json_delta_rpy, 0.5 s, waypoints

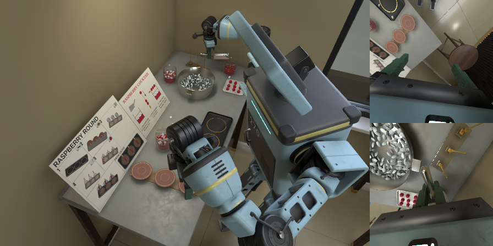R 65 -783 999, -6 2 -100, -9 -100 -1, 15. L 440 180 1248, 0 0 -100, 1 100 0, 110. Base. Camera 542 608 1970, -16 -66 -74, -98 22 1

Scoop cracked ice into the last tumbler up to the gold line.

{"right": {"position": {"x": -10.5, "y": 0.7, "z": 15.3}, "rotation": {"roll": -1.0, "pitch": -12.6, "yaw": -0.2}, "grip": 0.00}, "left": {"position": {"x": 0.2, "y": -0.1, "z": -0.1}}, "base": {"forward": -0.1, "left": -0.1, "turn_left": 0.0}}
